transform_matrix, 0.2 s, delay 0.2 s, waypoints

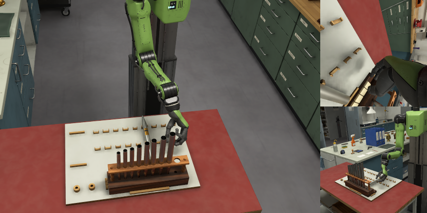R 558 -156 1003, 52 -54 -66, 35 84 -41, 25, tips 15 27 124, 24 67 125, 6 67 125, -10 40 66. Base. Camera 1470 -638 2167, -67 30 -68, 35 93 6
matrix: -0.779 0.352 0.519 0.558 0.021 0.842 -0.539 -0.156 -0.627 -0.409 -0.663 1.003; gripper: 0.025; thumb: 0.015 0.027 0.124; index: 0.024 0.067 0.125; middle: 0.006 0.067 0.125; ring: -0.010 0.040 0.066
base: 0.000 0.000 0.000

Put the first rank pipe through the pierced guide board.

matrix: -0.806 0.327 0.494 0.552 0.021 0.849 -0.529 -0.149 -0.592 -0.416 -0.691 1.000; index: 0.024 0.066 0.125; middle: 0.006 0.068 0.126; ring: -0.010 0.039 0.066
base: 0.000 0.000 0.001
